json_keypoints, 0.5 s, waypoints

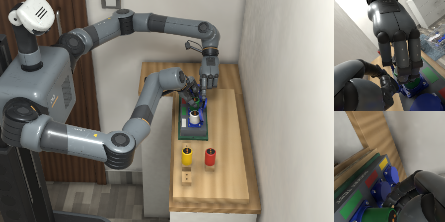R 555 231 120, 51 6 -86, -14 99 -1, 28, tips 16 24 123, 26 69 125, 6 67 124, -14 43 56. L 594 300 119, 3 -20 -98, -16 97 -21, 0, tips 35 -77 95, 30 -111 121, 6 -40 64, -13 -38 59. Base. Camera 647 -1120 1175, -11 77 -63, 99 15 1
{"right": {"points": [493.8, 223.7, 222.4, 558.7, 207.7, 119.9, 551.8, 255.2, 119.3], "thumb": [16.5, 23.8, 123.4], "index": [25.5, 69.2, 124.8], "middle": [5.6, 67.4, 124.5], "ring": [-13.6, 42.8, 56.0]}, "left": {"points": [590.6, 324.8, 236.9, 592.0, 310.0, 117.4, 595.2, 290.7, 121.5], "thumb": [35.1, -77.4, 94.7], "index": [29.6, -110.5, 121.3], "middle": [5.6, -40.2, 64.4], "ring": [-13.0, -37.7, 59.4]}, "base": [0.0, 0.0, 0.000]}

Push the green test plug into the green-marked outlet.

{"right": {"points": [495.4, 223.5, 211.0, 559.1, 214.8, 108.3, 554.3, 247.7, 107.9], "thumb": [21.8, 63.6, 107.3], "index": [23.6, 47.3, 117.8], "middle": [5.6, 48.5, 116.5], "ring": [-13.4, 42.3, 56.4]}, "left": {"points": [589.0, 336.4, 247.2, 590.3, 322.7, 127.6, 593.7, 303.4, 131.5], "thumb": [35.7, -77.4, 94.9], "index": [29.5, -110.5, 120.3], "middle": [5.6, -40.2, 65.1], "ring": [-12.5, -37.7, 60.0]}}
